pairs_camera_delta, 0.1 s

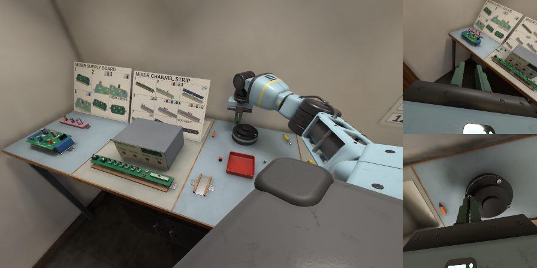R 182 -62 782, 1 77 64, 96 17 -23, 4. L -565 180 207, -29 -24 93, 95 -20 24, 25. Base. Head -40 40. Camera 534, 0 -77 -64

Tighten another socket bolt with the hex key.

R: position x=-1 y=+0 z=+0 rotation rx=+0.0 ry=+19.9 rz=+16.6 grip=-4 | L: position x=+0 y=+0 z=+0 | head pan=+0.2 tilt=+0.0
